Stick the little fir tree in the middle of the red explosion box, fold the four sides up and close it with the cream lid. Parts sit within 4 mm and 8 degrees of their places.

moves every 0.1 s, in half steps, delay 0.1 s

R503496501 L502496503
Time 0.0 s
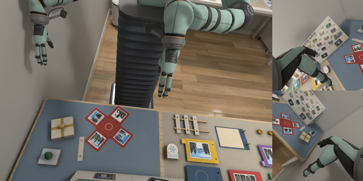C554 R426624378500600500498500400081t513490603i518589604m503590605e434602470 L533601334500600500502500600081t513510603i518411604m503411605e600569390

R524486489 L515494505500510500500
R559468469 L531490508500524500500
R582458457 L544488512500534500500
R588456453e524510430 L549488513501536502500
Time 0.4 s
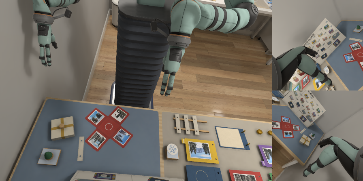C554 R434620373500600500498500400081t513490603i518589604m503590605e435603466 L536600336501600500514500599081t513510603i518411604m503411605e605569390

R587454454e529510424 L548488512501536502500
R585454455 L545488511500536500500
R582456454 L544486512500536500500
R582456454 L543486515500536500500
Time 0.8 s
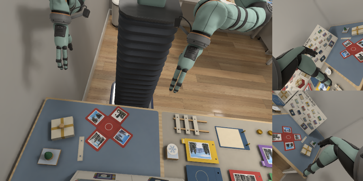C554 R453611363500600500498500400081t513490603i518589604m503590605e440605450 L547598338500600499541500591081t513510603i518411604m503411605e619567394

R583456456 L543488515501536502500
R585456455 L544488512503536501500
R585456455 L545488511500536500500
R585456455 L545488511500536500500
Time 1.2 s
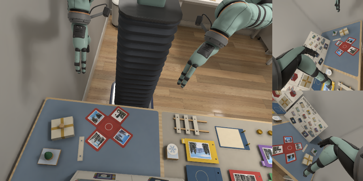C554 R472602352500600501498501400081t513490603i518589604m503590605e450603432 L556596340500600500564500577081t513510603i518411604m503411605e630565399

R583456456 L544488512500536500500
R582456454e537462431 L542488513500536500500
R582456454e514448429 L542486513502536499500
R579458456e519446433 L542486513502536499500
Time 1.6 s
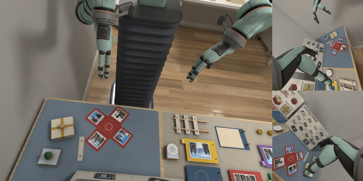C554 R493592340500600501498501400081t513490603i518589604m503590605e462593412 L567594343500600500585500553081t513510603i518411604m503411605e639561404

R556468469497500499500e523462454 L542488513500536500500
R526484488 L542488513500536500500
L542486513502536499500
L539486513502536499500
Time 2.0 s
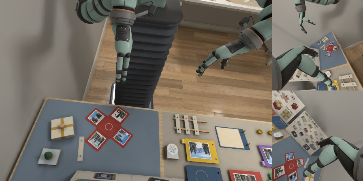C554 R501588335499600500498500400081t513490603i518589604m503590605e466588406 L577591345500600500596500528081t513510603i518411604m503411605e643559407

L528490510500528500500
hold
hold
hold
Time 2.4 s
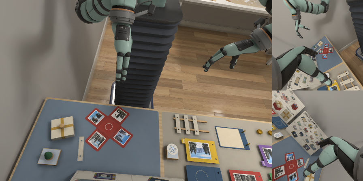C554 R501588335500600500498500400081t513490603i518589604m503590605e465589406 L581590346499600500599501515081t513510603i518411604m503411605e644559407

hold
R498496504 L498496504
R496494505 L496494505
R496494505 L496494505
hold
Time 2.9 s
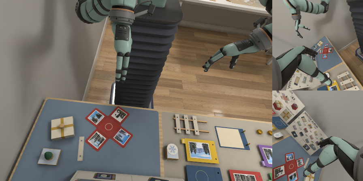C554 R501588335500600500498500400081t513490603i518589604m503590605e465589406 L581590347500600500599500516081t513510603i518411604m503411605e644558407

hold
hold
B503502493
B508505480
B513507466
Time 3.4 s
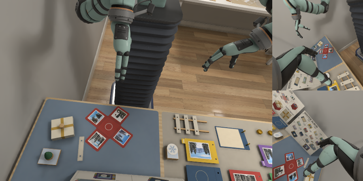C554 R500587336500600500497500400081t513490603i518589604m503590605e465589406 L580590346500600500599500515081t513510603i518411604m503411605e644558406

B519510454
B523513443
B527514435
B529515430
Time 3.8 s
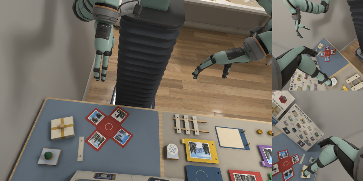C554 R486587334500600500484499401081t513490603i518589604m503590605e462588408 L567590333500600500600500501081t513510603i518411604m503411605e638558383

B529515429
B528515431
B526514436
B523512444
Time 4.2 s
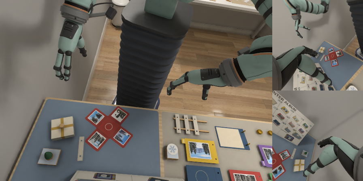C554 R463588333500600500461500408081t513490603i518589604m503590605e456589412 L541590313500600500597500478081t513510603i518411604m503411605e621558343

B518510455
B512507468
B507504483
hold
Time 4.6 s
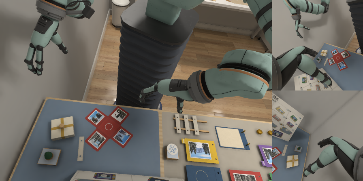C554 R451588335500600500450500413081t513490603i518589604m503590605e454589414 L527590306500600500594500466081t513510603i518411604m503411605e612558330

hold
hold
hold
hold
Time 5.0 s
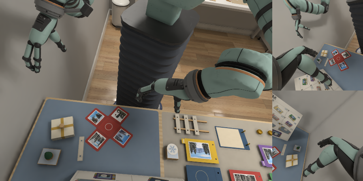C554 R451587336500600500449499414081t513490603i518589604m503590605e454589414 L526590307500600500594500466081t513510603i518411604m503411605e611558328

L498498499
R499498502
hold
hold
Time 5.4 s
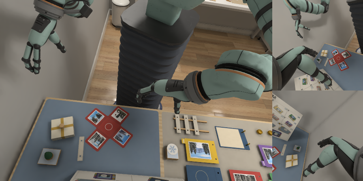C554 R450588335500600500449500414081t513490603i518589604m503590605e454589414 L526590306500600500594500466081t513510603i518411604m503411605e611558328

hold
R500502504 L500502504
R499512502e498512499 L499512502e496510498
R499524502e499526497 L499524502e499520497
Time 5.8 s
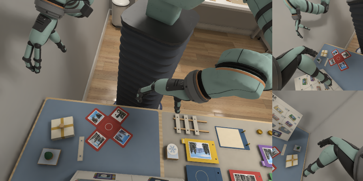C554 R451588336500600500450500414081t513490603i518589604m503590605e454590414 L526591306500600500594500466081t513510603i518411604m503411605e611559328

R499534502e499538497 L499534502e499534497
R499540502e499542497 L499538502e499538497
R499548502e497546501 L501546503e499542497
R500546504e497546501 L501544503e499544497
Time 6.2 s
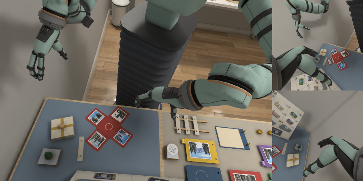C554 R451598335500600500449500414081t513490603i518589604m503590605e454599415 L526600306500600500594500466081t513510603i518411604m503411605e611567328

R500540504e496542500 L500542504e497542496
R501536503e490536497 L498536504e498538495
R501536503e486534497 L499534502e498538495
R499538502e485536499 L499536502e498540495
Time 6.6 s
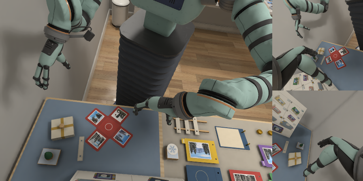C554 R451608336500600500449500414081t513490603i518589604m503590605e452608415 L526610306500600500594500466081t513510603i518411604m503411605e612576327

R499536502e488536496 L501536503e498538495
R501536503e493540496 L501538503e498538495
R500534504e497542494 L500536504e498538495
R498536504e497544494 L500536504e498540495
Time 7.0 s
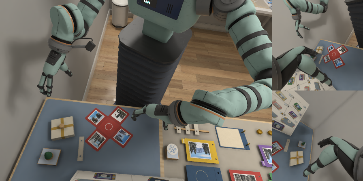C554 R451617335500600500450500414081t513490603i518589604m503590605e450618414 L526619306500600500594500466081t513510603i518411604m503411605e612585326

R499540502e498544495 L501538503e499542493
R501540503e499544493 L499538502e499540493
R501538503e499544493 L499538502e498540492
R498536504e500544491 L501536503501500498500e499538493
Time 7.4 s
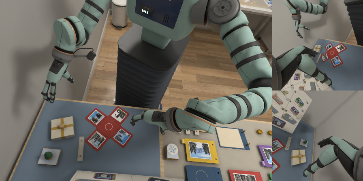C554 R451626335500600500449500414081t513490603i518589604m503590605e450628413 L526628306500600500594500466081t513510603i518411604m503411605e613594325

R500536504e500544491 L501534503e499538493
R501534503e498544490 L498534504e500538491
R499536502e498546490 L498536504e502540492
R499536502e499546488 L501536503e502540492
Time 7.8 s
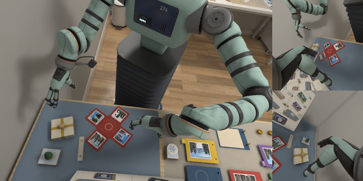C554 R451633335500600500450500414081t513490603i518589604m503590605e450636412 L526636306500600500594500466081t513510603i518411604m503411605e613600324

R501530503e500546487 L501532503e503536490
R500520504e503542481 L501522503499500502500e503530490
R500510504e503526486 L501508503e502516492
R503500504
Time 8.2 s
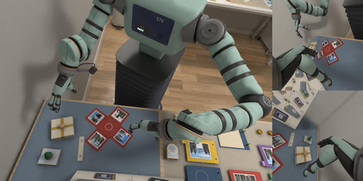C554 R450641335500600500450500414081t513490603i518589604m503590605e451648409 L526644306500600500594500466081t513510603i518411604m503411605e615608321

hold
hold
hold
hold
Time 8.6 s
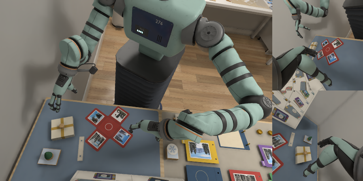C554 R451640336500600500450499414081t513490603i518589604m503590605e451647409 L526643306499600500594500466081t513510603i518411604m503411605e615608321

E504499
E524493
E554485
E581477
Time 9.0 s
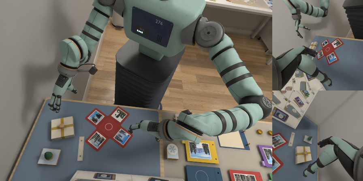C554 R451641335500600500449500414081t513490603i518589604m503590605e451647409 L526643306500600500594500466081t513510603i518411604m503411605e615608321

E593474
E582477
E553485
hold
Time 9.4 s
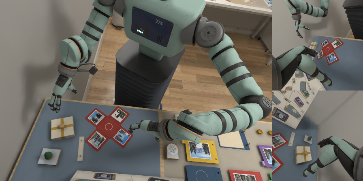C554 R451641336500600500449500414081t513490603i518589604m503590605e451647409 L526643306500600500594500466081t513510603i518411604m503411605e615608321

hold
hold
hold
hold
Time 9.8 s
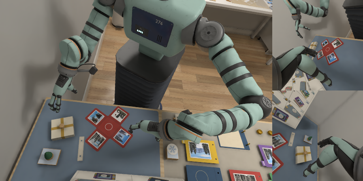C554 R451641336500600500449500414081t513490603i518589604m503590605e451647409 L526643306500600500594500466081t513510603i518411604m503411605e615608321

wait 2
L498500504500506500500e492494496
L495502506501518497500e485478489
L493504505501528497500e479460483
L496504498500532500500e479450483
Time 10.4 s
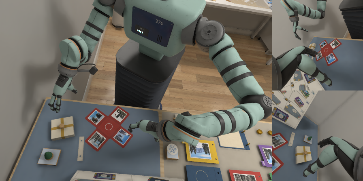C554 R451641336500600500449500414081t513490603i518589604m503590605e451647409 L526644307501600500590500457081t513510603i518411604m503411605e613605320

L502500492500526500500e477448484
L504496492500516500500e483462490
L502494496499508503500e492484496
hold
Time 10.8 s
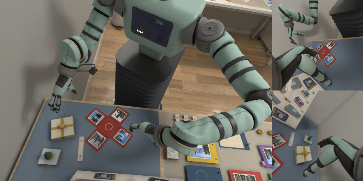C554 R451641335500600500449500414081t513490603i518589604m503590605e451647409 L526645305500600500582500442081t513510603i518411604m503411605e610595317

hold
hold
R485508461500504500500t500504501i500497501m500496500 L499538503499500498500
R470518421500508500500t500509501i500491501m500491500 L501570502
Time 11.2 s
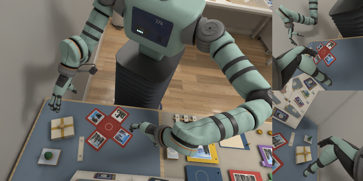C554 R450642332500600500448500414081t513490604i518588604m503589605e450646407 L526648305500600500581500442081t513510603i518411604m503411605e609596317

R465520407500510500500t500511501i500489501m500488500 L500550500
R467520406497510499500t500513500i500488500m500488500 L501514502
R468520408497510499500t500511500i500490500m500488500 L501498504500498500500
R467518411497510499500t500511500i500489500m500488500
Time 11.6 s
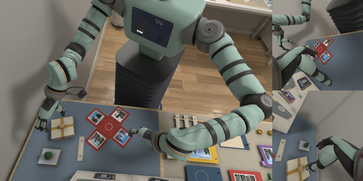C554 R443647313500600501443501418059t513503605i518575606m503576605e447637400 L526655304500600500582500442081t513510603i518411604m503411605e609600318

R472524417496510501500i500489500m500489500
R474532428496508501500t500505500i500496500m500495500
R483550454496506501500t500504500i500496500m500496500
R491560480t500503500
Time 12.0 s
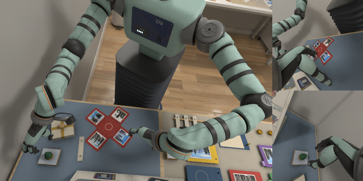C554 R437654296501600502437502422040t513512605i518565606m503565605e450624388 L526655304500600500582500443081t513510603i518411604m503411605e609600318

R495538496t500499500i500499500m500499500
Rt500504499i500496499m500498499
R501498504498500501500t500502500i500499500m500499500
Rt500504500i500497500m500499500
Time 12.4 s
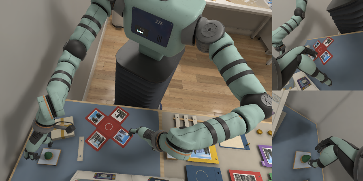C554 R436661294500600500437500423034t513516604i518561605m504562605e452623387 L526655305500600500582500443081t513510603i518411604m503411605e609600318

R499498503t500501500i500501500m500501500
hold
R501512504t500499500
R501536504
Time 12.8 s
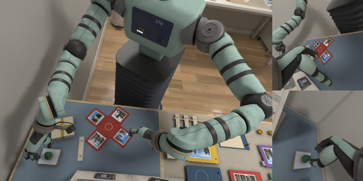C554 R436662294500600500437500423033t513517604i518562605m504563605e452624387 L526655304500600500582500443081t513510603i518411604m503411605e609600318

R502552503
R501554504
R499544506
R501530504
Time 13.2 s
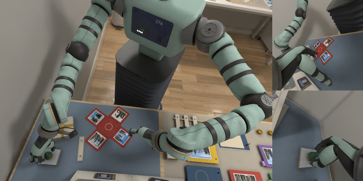C554 R437674294500600500437500423034t513516604i518562605m504563605e454626387 L526655304500600500582500443081t513510603i518411604m503411605e609600318

R501516504
R501504504
R501498504
hold
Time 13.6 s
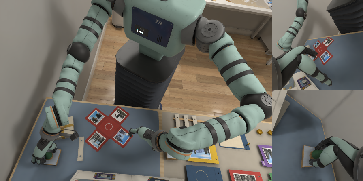C554 R437677294500600500437500423034t513516604i518562605m504563605e455626387 L526655304500600500582500443081t513510603i518411604m503411605e609600318

hold
Rt500505500i500495500m500496500
hold
Rt500505500i500495500m500496500
Rt500504500i500495500m500496500
Rt500504500i500498500m500496500
Rt500499500i500501500m500496500
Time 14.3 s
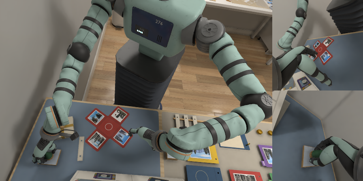C554 R437677294500600500437500423023t513521605i518557606m504557605e455626387 L526655304500600500582500443081t513510603i518411604m503411605e609600318

Rt500501500i500498500m500501500
Rt500505499i500495499m500500499
Rt500506499
Rm500498500
R501488504
R501472504
R502456506t500505499
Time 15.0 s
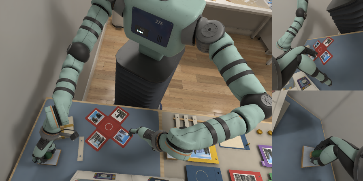C554 R437674294500600500437500423022t513522605i518556605m503557605e454626387 L526655304500600500582500443081t513510603i518411604m503411605e609600318

R508446509e485492503
R529452521
R554472540500498500500t501506498i499495499
R574488551t501507498m500498499e501548533
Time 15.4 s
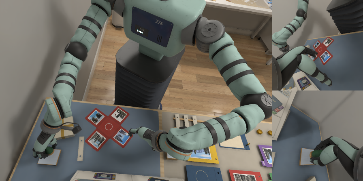C554 R443666298499600499437499422022t513522604i518556605m503557605e452630392 L526655304500600500582500443081t513510603i518411604m503411605e609600318

R583494557502498499500e494534531
R587498559502496499500e497528527
R589498558e502526523
R589498558501498497500e509524516
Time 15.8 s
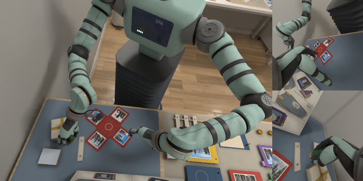C554 R462665310499600499439499421021t513522604i517556605m503556605e451638398 L526655305500600500582500443081t513510603i518411604m503411605e609600318

R589498558503496498500e512520514
R589498558503496498500e506510505
R589498558502498499500e511510502
R581506554502498499500e526520506
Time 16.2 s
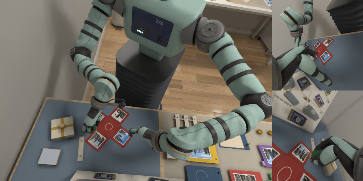C554 R481665323500600499440499420021t513522604i517556605m503556605e453642401 L526655304500600500582500443081t513510603i518411604m503411605e609600318

R567516544e531524510
R543530531502498499500
R520546515
R505542507
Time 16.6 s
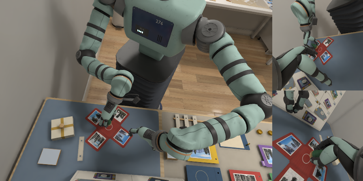C554 R492672329500600500441500419021t513522604i517556605m503556605e458647404 L526655305500600500582500443081t513510603i518411604m503411605e609600318

R499520503
hold
hold
hold
hold
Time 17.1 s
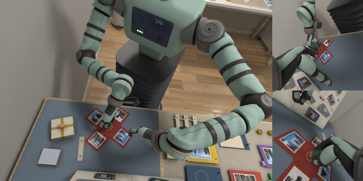C554 R492675329500600500441500419021t513522604i517556605m503556605e457647404 L526655304500600500582500443081t513510603i518411604m503411605e609600318

R497506502
R497514502
R498512501
R499508503
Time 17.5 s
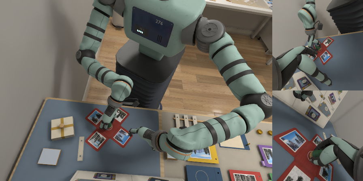C554 R491677329500600500441500419021t513522604i517556605m503556605e457647405 L526655304500600500582500443081t513510603i518411604m503411605e609600318

R499506503
R499506503
hold
hold
